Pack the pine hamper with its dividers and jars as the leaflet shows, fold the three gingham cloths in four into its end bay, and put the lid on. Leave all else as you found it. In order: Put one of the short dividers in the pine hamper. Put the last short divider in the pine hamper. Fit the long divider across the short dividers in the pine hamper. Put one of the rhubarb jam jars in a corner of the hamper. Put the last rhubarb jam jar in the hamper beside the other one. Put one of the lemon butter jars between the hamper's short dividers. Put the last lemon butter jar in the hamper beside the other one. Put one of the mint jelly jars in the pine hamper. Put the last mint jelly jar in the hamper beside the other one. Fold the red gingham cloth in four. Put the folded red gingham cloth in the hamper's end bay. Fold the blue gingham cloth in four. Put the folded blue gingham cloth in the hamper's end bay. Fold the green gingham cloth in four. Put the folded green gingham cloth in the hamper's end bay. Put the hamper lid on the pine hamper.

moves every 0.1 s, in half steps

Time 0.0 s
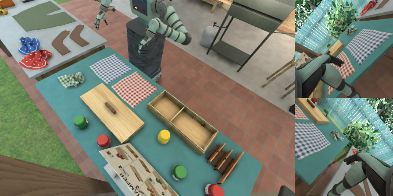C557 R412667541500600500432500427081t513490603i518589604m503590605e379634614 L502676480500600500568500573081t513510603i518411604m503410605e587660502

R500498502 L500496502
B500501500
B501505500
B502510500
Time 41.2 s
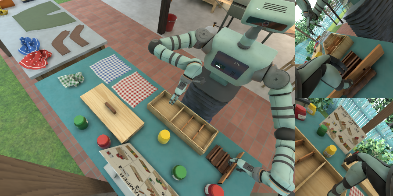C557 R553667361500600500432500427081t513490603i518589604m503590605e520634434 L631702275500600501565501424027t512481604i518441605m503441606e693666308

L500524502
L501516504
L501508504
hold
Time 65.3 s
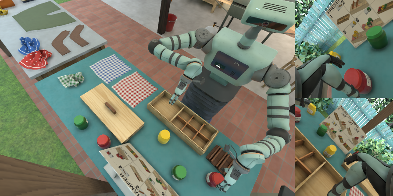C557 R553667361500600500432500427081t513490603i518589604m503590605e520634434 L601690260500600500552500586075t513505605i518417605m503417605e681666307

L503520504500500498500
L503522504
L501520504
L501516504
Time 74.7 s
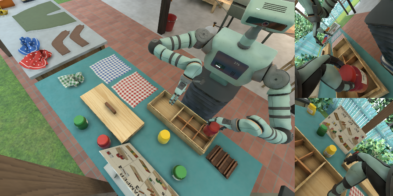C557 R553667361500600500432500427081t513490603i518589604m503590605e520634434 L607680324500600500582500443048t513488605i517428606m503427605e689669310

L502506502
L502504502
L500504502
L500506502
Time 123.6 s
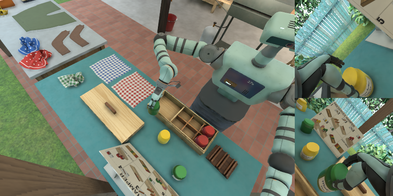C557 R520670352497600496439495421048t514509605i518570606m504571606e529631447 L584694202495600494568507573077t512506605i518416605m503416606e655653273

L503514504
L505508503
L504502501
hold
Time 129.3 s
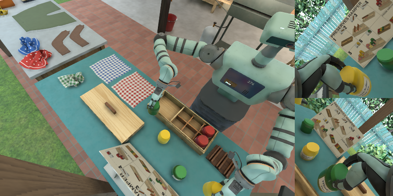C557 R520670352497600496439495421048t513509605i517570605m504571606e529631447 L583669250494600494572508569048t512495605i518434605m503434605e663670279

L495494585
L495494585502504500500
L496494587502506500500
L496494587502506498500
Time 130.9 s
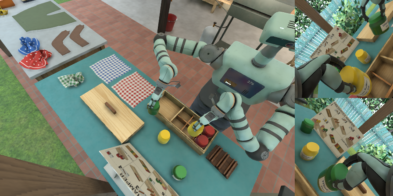C557 R520670352497600496439495421048t513509605i517570605m504571606e529631447 L577669321494600495581508558048t512495605i518434605m503434605e641664288

L503516520e499486490
L505522507e507494489
L504520501e511500490
L504518499500502500500e509502495
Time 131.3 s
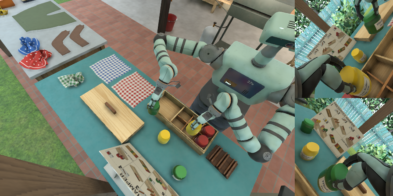C557 R520670352497600496439495421048t513509605i517570605m504571606e529631447 L577674323494600496581507558048t512495605i518434605m503434605e642662286

L504510501e506504497
L504504501e504506499
Le502504500
hold
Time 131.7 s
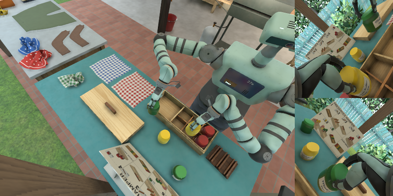C557 R520670352497600496439495421048t513509605i517570605m504571606e529631447 L577677323494600496582507557048t512495605i518434605m503434605e643663285

hold
Lt504459489m500515496
hold
L504496499
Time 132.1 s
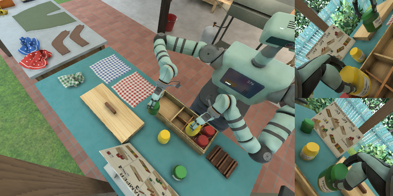C557 R520670352497600496439495421048t513509605i517570605m504571606e529631447 L577677323494600496582507557048t512495605i518434605m503434605e643663285

Rt501540486i500473494m500485496
L504494499
hold
hold
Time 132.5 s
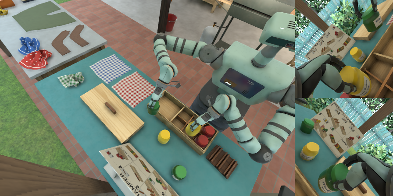C557 R520670352497600496439495421048t511510604i518570606m504571605e529631447 L577677323494600496582507557048t513494605i518434605m502434605e643663285

hold
L502496502
Rt505540487 L502500502
L502502500
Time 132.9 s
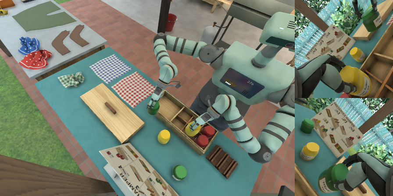C557 R520670352497600496439495421048t510510604i518570606m504571605e529631447 L577678323494600496582507557048t513494605i518434605m502434605e643664285

L502504500
L504504501
L504504501
Rt506540487 L502506502
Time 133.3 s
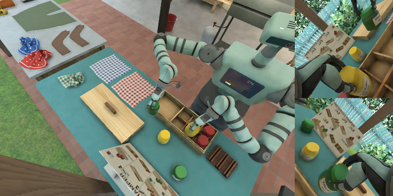C557 R520670352497600496439495421048t511510604i518569606m504571605e529631447 L577680323494600496582507557048t513494605i518434605m502434605e644665286

L502506500
L504504501t502460489m502515496
L504504501
L504504501
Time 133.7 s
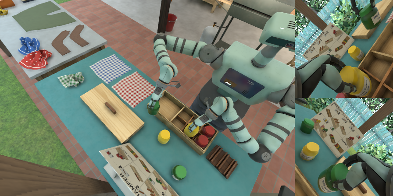C557 R520670352497600496439495421048t513509604i518570606m504571605e529631447 L576682323494600496582507557048t512495605i518434605m503433606e645666286

L504506499
L504506499
L504504501
L504504501
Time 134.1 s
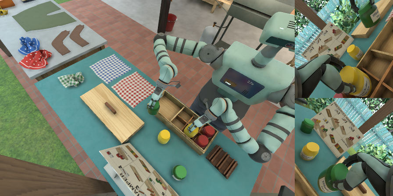C557 R520670352497600496439495421048t513509604i518570606m504571605e529631447 L576685323494600496582507557048t512495605i518434605m504433606e646667286

L504504501
L504506499
L502506500
L502504502
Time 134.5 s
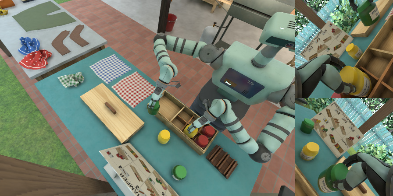C557 R520670352497600496439495421048t513509604i518570606m504571605e529631447 L576687323494600496582507557048t512495605i518434605m504433606e647669286

L504504501
L504504499
L504504499t505460489m500515496
L504506501
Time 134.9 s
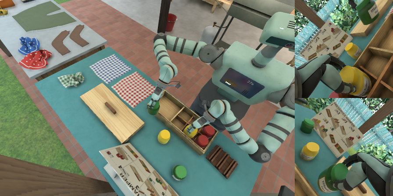C557 R520670352497600496439495421048t513509604i518570606m504571605e529631447 L576689323494600496582507557048t512495605i518434605m504433606e648669286

L504506501
L502504502
L502504502
Rt505540487 L504506501
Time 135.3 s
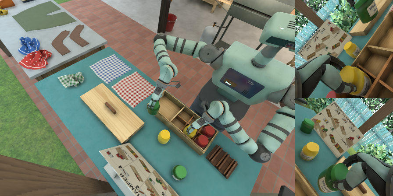C557 R520670352497600496439495421048t513509604i518570606m504571605e529631447 L576692323494600496582507557048t513495604i518434605m503434606e649670287

L504506499
L504504499
L504504501
L502502502
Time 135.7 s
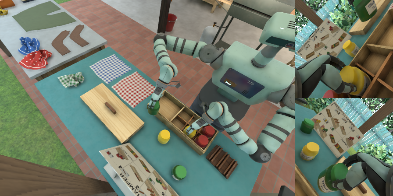C557 R520670352497600496439495421048t514509605i518570605m504571605e529631447 L577694323494600496582507557048t514495604i518434605m503434606e650671287

L502500500
hold
Lt502460490
L504494499
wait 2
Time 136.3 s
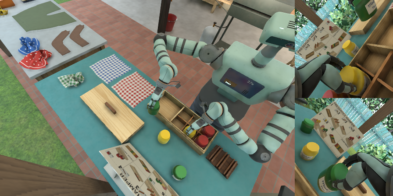C557 R520670352497600496439495421048t514509605i518570605m504571605e529631447 L576694323494600496582507557048t514495604i518434605m503434606e650671287

hold
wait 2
L502498502t500477497i499515497m501508498
Lt500498500i500501500m500501500
Lt500501500i500499500m500499500
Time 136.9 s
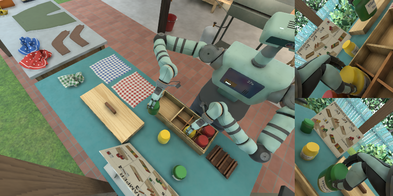C557 R520670352497600496439495421048t514509605i518570605m504571605e529631447 L576694323494600496582507557051t513496604i518433605m503433606e649671287

Lt500501500i500499500m500499500
Lt500501500i500498500m500498500
Lt500502500i500498500m500498500
Lt500504500i500492500m500492500
L504496499t500504500i500490500m500490500
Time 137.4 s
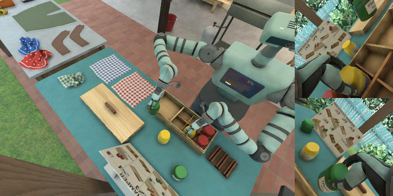C557 R520670352497600496439495421048t514509605i518570605m504571605e529631447 L576695323494600496582507557061t513500604i518427605m503427606e649671287

Lt499502500i500493500m500493499
Lt499499500
hold
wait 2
L504492501t500499500
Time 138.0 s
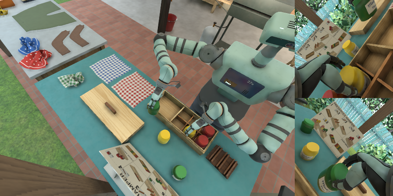C557 R520670352497600496439495421048t514509605i518570605m504571605e529631447 L576694323494600496582507557066t513500604i518422605m503422605e650671287

Rt502540487 L504486501
L502478500
L500468500
L496462499
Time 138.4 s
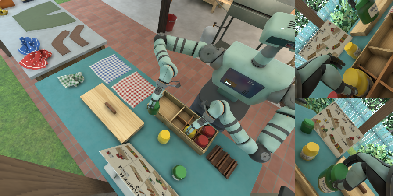C557 R520670352497600496439495421048t513509604i518569605m504571605e529631447 L576689323494600496582507557065t513500604i518422605m503422605e648670287

L488462498t500502500i499498500m501498500
L475466493t500506500i499494500m501494500
L462472491500504500500i500494500
L454480490500512500500m500496500
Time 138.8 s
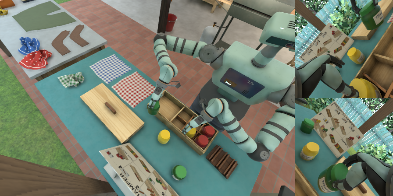C557 R520670352497600496439495421048t513509604i518569605m504571605e529631447 L569683322495600496583507555077t513505604i518416605m504417605e643666287

L450488489500518498500
L448494489502524498500
L448498491502528498500
L448502491502530498500
